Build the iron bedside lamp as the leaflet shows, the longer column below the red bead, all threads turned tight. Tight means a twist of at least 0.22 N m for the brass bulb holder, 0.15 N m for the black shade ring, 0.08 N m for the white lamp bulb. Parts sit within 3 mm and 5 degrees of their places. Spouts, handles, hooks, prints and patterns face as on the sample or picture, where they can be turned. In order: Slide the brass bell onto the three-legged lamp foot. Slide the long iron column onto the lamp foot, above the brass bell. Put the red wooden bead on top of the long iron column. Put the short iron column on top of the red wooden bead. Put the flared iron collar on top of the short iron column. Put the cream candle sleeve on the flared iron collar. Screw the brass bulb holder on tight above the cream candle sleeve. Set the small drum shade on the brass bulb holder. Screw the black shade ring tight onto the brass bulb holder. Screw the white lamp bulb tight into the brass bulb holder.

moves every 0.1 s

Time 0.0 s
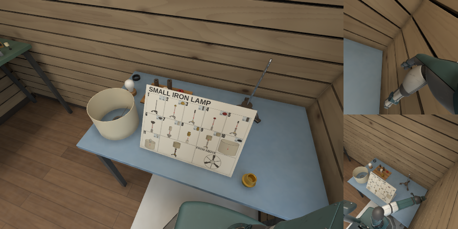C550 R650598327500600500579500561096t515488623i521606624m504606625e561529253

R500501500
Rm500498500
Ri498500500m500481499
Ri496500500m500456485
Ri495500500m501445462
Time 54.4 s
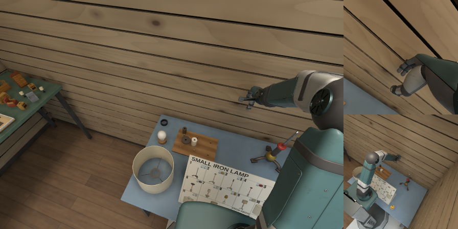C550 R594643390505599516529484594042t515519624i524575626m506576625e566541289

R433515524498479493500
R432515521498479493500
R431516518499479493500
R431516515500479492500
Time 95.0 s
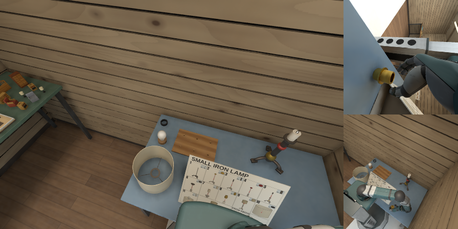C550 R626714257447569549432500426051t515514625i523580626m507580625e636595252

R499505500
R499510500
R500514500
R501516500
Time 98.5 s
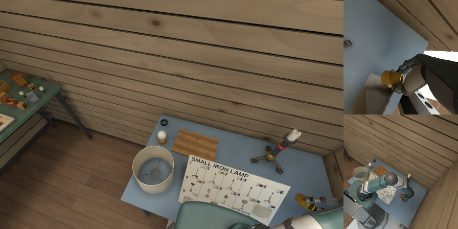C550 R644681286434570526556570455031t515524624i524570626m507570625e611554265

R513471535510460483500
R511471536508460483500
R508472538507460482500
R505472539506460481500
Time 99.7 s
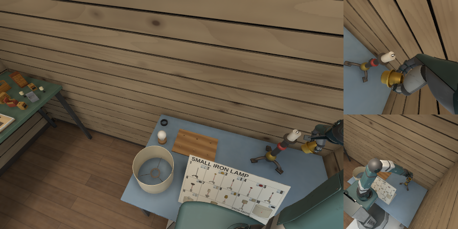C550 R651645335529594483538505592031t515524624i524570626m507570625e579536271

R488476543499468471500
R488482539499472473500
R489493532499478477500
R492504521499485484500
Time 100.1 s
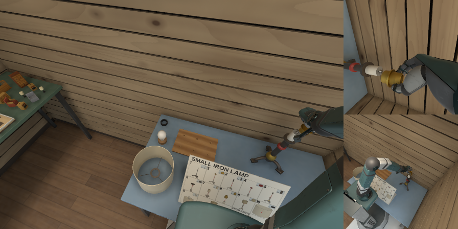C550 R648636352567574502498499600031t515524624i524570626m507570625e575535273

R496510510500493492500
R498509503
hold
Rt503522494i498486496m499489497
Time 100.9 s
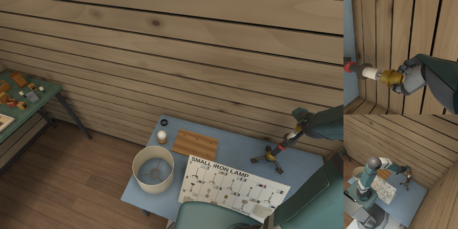C550 R647639355572569506492500600031t516524624i524569625m506569625e576537276

R501502500500502503500
R502502500501503504500
R502503500501503504500
R501505500500502503500
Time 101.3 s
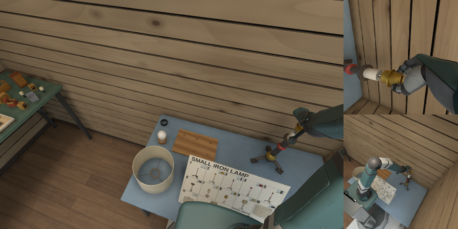C550 R648640355568573504496499600031t516524624i524569625m506569625e577537276

R501506500500501502500
R500507500
R500506500
R500505500
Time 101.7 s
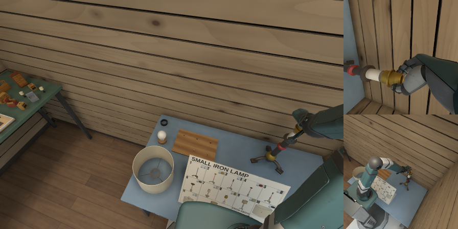C550 R648642355567574503497499600031t516524624i524569626m506569625e578538277

R500503500
Rt501523493
hold
hold
R500502500500502502500
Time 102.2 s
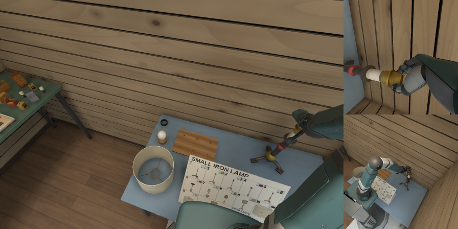C550 R648643355567574503497499600030t515524624i524569625m506569625e579538277

R501501500501503505500
R502501500501506509500
R502500500501509513500
R503500501501513517500
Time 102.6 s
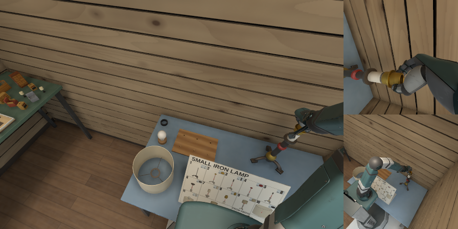C550 R648643354555584497508498600030t514524624i524569625m506569625e579538277

R504500501502516519500
R504500501504518519500
R504500500505519518500
R503500500506520517500
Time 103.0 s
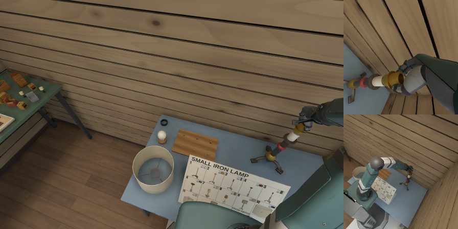C550 R649643355528596491535498594030t514525624i524569625m506569625e581539278

R503500500507521516500
R503500499508521515500
R503500499509521513500t505522494
R502501499510522512500
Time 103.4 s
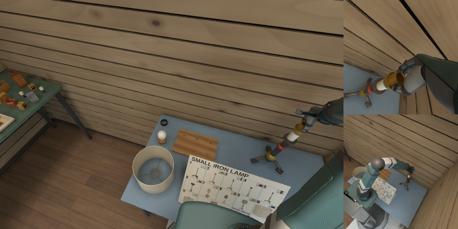C550 R649642354505600498563498578030t514524624i524569625m506568625e582540278

R502501498511522512500
R502501498512522511500
R501501498512521510500
R500501498514521509500
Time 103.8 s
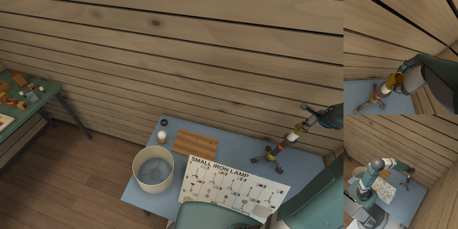C550 R649642354492599513583499556030t515524624i524569625m506568624e583539277

R500502497515521508500
R500502497516520507500
R500502497517519507500
R499503497519518506500
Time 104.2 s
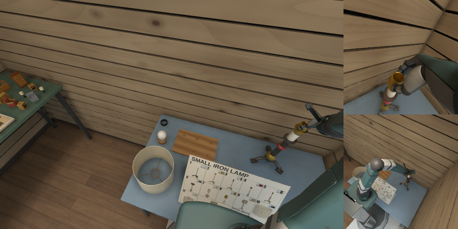C550 R649643354490590543597499526030t515524624i524569625m506568624e582538275

R499503497520517504500
R498504498522516503500
R498504498523514503500m500492498
R498505498523513502500
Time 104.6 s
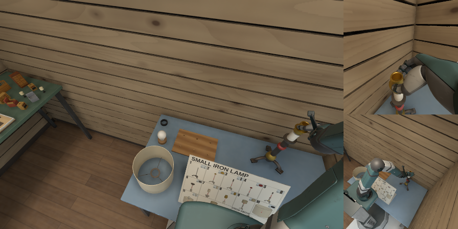C550 R649643353499571570600499503030t514524624i524569625m506568624e582539275

R498505499524511500500
R499505499522508499500
R499504500518506499500
R499503500512504500500
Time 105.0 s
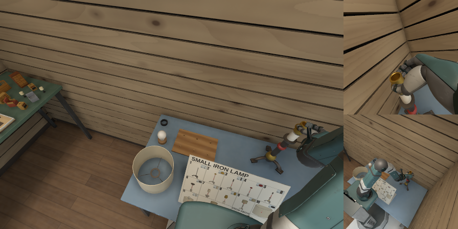C550 R649643353508548588600500491030t515524624i524569626m506568624e587543280

R499503501508502500500
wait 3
Rt502512497i499493498m500496499
Rt500499500i500499500m500499500
Rt500498500i500502500m500502500
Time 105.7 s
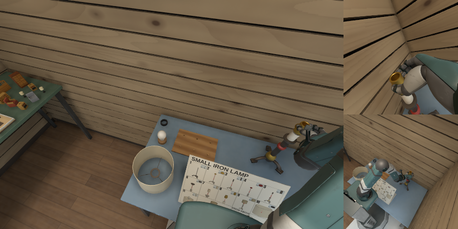C550 R649643353509543590599501490033t514522624i524571626m506569624e588544281

Rt500496500i500504500m500504500
Rt501490500i500510500m500511501
Ri500510500m500512501
Rt501494500i500506500m500507501
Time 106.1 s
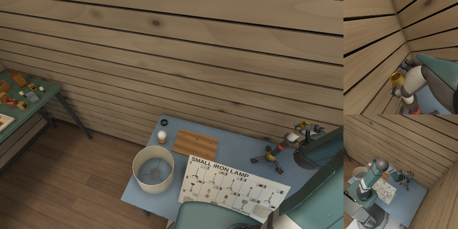C550 R649643353509543590599500490052t515513624i524580626m506581625e589544281

Rt500499500i500501500m500501500
hold
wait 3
R501500500495498497500t500489500i500512500m500512500
R501499501488495493500t500488500
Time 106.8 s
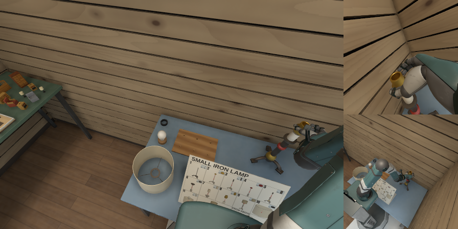C550 R649643353509546588600498491057t515511625i524583626m506583625e588544281

R500498503478490488500
R500497504468484484500
R500497505462479481500
R500497505460474480500
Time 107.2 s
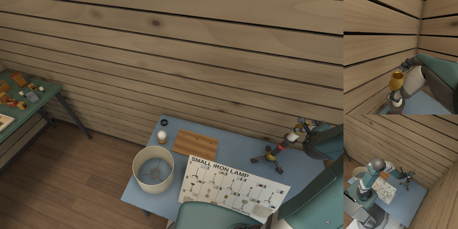C550 R649643354506577563596478519076t515501624i524592626m506592625e584540277

R499499506460471480500
R499499506461468481500
R498501506462466482500
R497501506464463482500
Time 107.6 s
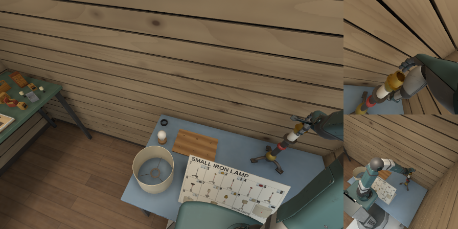C550 R649643354514598514567480572076t515501624i524592626m506592625e581539276

R496503505466461483500
R496503504468460485500
R496503503469459486500
R497504502471457487500
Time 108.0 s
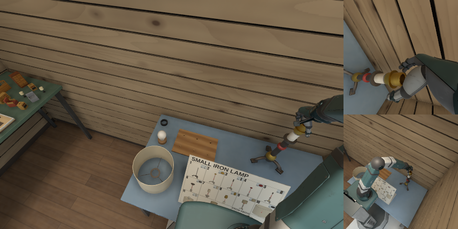C550 R648644355539590483512513598076t515501624i524592626m506592625e581540280

R496505501472456488500
R497504500474455490500
R497504499475454491500
R498503498476452493500
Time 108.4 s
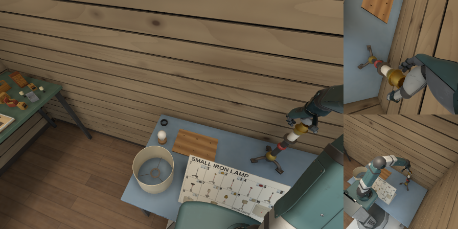C550 R648645355565575485457552574076t515501624i524592626m506592625e583543284

R499503497477452495500
R500503496479451497500
R502503495481450499500
R503502496483450501500
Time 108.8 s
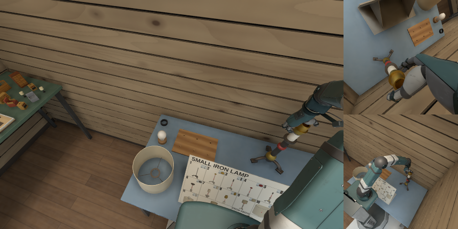C550 R648645354570570514428569508076t515501624i524592626m506592625e585546287

R503501497485453503500
R503501497488458505500
R503501498492469504500
R502501499495480503500
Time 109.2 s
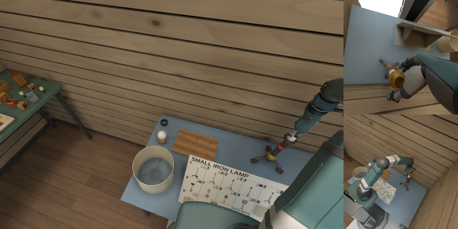C550 R648646354550578537437562454076t515501624i524592626m506592625e588548289

R501501499498490502500
hold
hold
R500501500500501500500t500505500i500497499m500495500
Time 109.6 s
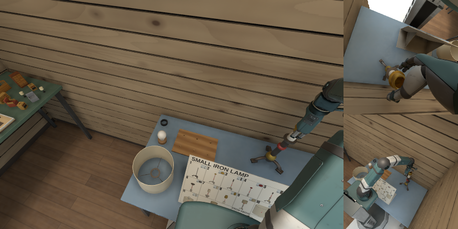C550 R648646354545580540440560447076t515501624i524592626m506592625e588549289

hold
Rt500505500i500496500m500495500
Rt500505500i500494500m500495500
Rt500505500i500494500m500495500
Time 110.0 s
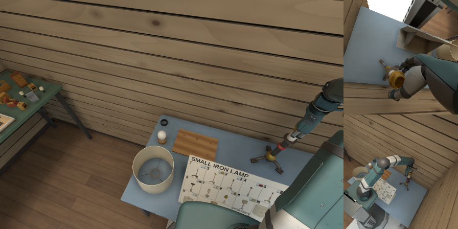C550 R648646354545580540440560447065t515507624i524587625m506586625e588549290

Rt500504500i500495500m500495500
Rt500504500i500495500m500495500
Rt500504500i500495500m500495500
Rt500504500i500495500m500495500
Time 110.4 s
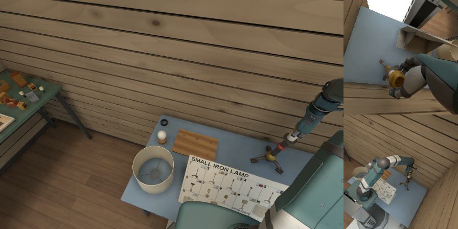C550 R648646354545580540440560447053t515512624i524580625m506580625e588549289

Rt500499500i500495500m500495500
Rt500499500i500495500m501500500
Ri500495500
Rt500505500i500499500m500498500
Rt500511499i500497499m499495499
Rt501515498i499494499m499492498
Rt501514498i499493499
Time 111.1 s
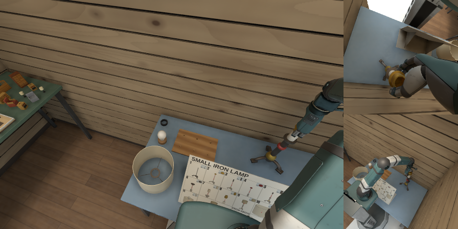C550 R648646354545580540440560447047t515514624i524575625m506577625e588549290

R500501501500501500500t501514498i499492499m500490498
R500501502500507500500i499493499
R499501503501516499500
R498501504501531499500
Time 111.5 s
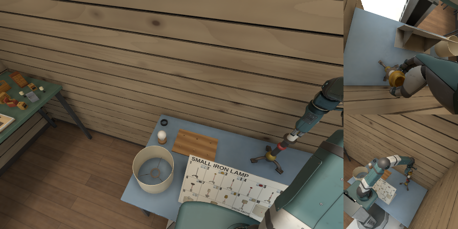C550 R648646354549581534434559454047t516515624i524575625m506578625e589550291

R499501506501544499500
R499501507501552499500
R501501507501555499500
R502501507501555499500
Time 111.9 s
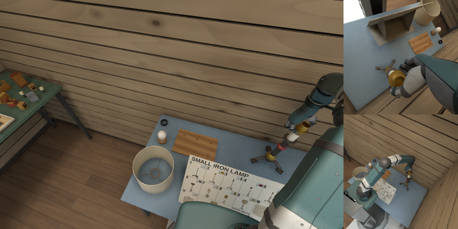C550 R648646355559580492420560509047t516515624i524575625m506578626e590554295

R503501507501555499500
R505501506501555499500
R506501505501556499500t499513499
R507501503500556499500
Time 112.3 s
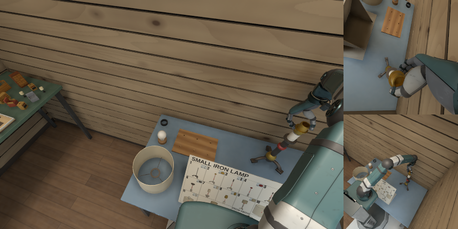C550 R648646355535580451453560565047t516514624i524575625m506578626e594560299

R507501502500555500500
R507501500500555500500
R507501499500556499500
R507501497500556500500
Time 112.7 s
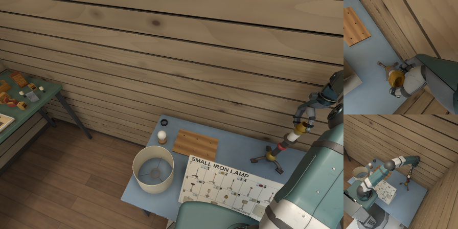C550 R649646356488580441516560578047t515514625i524575625m506578626e598563299

R507501496500555500500
R505501495500555500500
R504501494500556501500
R503501493499556501500
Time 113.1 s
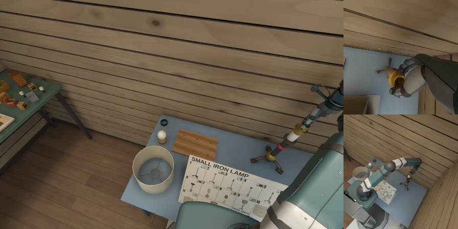C550 R650646355449580470569559541047t515514625i524575625m506577626e600561295

R502501493499555501500
R500501493499555501500
R498501493500556501500
R497501493500556500500
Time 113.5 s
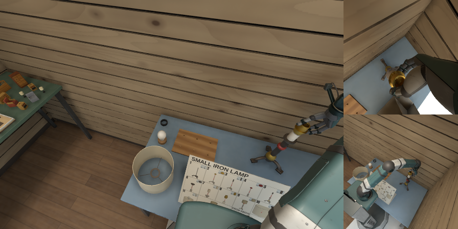C550 R650646355441580511579560486047t515514625i524575625m506577626e597555290

R496501494499555501500
R495501496499555501500
R494501497499556501500
R493501498500555500500
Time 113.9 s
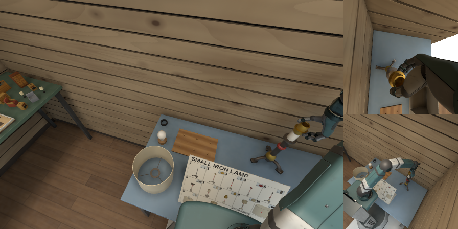C550 R649646354474580554535560428047t514514625i524575625m506578626e593550287

R493501500500555500500
R493501501500553500500
R494501502500549500500
R495501503500537500500
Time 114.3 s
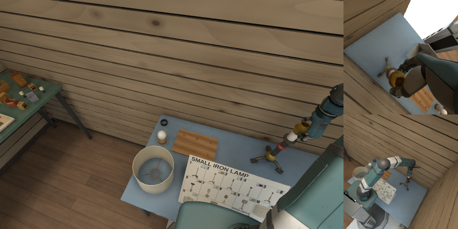C550 R649646354519580557474560424047t514514625i524575625m506577626e590548288

R497501503500523500500
R499501502500511499500
R499501502501504499500
hold
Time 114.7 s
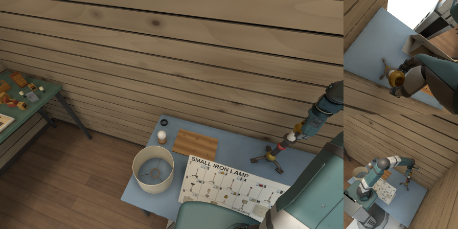C550 R648646354531580551458559432047t515514625i524575625m506577626e589549289

hold
Rt500511498i499495499m500493498
Rt500504500i500498500m500497500
Rt500499500i500501500m500501500
Rt500497500i500503500m500503500
R500501501t500495500i500505500m500505500
Rt500495500i499508500m500506500
